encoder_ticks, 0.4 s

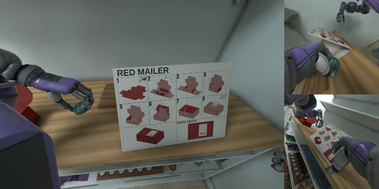R joints 25 46 35 126 116 -88 -42, 351 -242 126, 16 47 -87, 27 82 50, 67, tips 15 6 124, 21 88 126, 4 88 125, -13 88 121. L joints 8 53 62 126 115 -99 -36, 296 342 138, 11 -18 -98, -51 84 -21, 50, tips 15 -14 124, 21 -79 126, 4 -79 125, -13 -73 122. Torso joints 365. Base. Head 26 40. Camera 182 36 394, 69 33 -64, 43 -90 0
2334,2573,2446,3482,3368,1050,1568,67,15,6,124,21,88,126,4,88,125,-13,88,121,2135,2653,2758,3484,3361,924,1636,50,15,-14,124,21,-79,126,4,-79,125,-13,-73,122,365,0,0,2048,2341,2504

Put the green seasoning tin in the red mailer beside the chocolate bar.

2333,2573,2446,3483,3368,1050,1568,66,15,6,124,21,88,126,4,88,125,-13,88,121,2135,2652,2758,3484,3362,923,1636,36,17,-34,121,21,-66,124,4,-71,124,-13,-74,122,365,-18,36,2081,2341,2504
